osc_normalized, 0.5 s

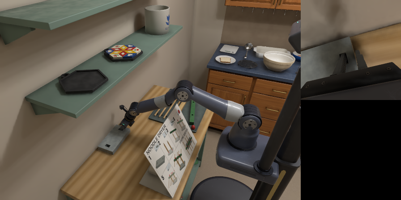R 798 117 880, 50 1 -87, 3 -100 0, 29. Base. Camera 139 984 1865, 37 -73 -58, -90 -44 -2

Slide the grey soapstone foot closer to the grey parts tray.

[0.000, -0.001, -0.002, -0.001, 0.001, 0.014, 0.79, 0.000, 0.000, 0.000]
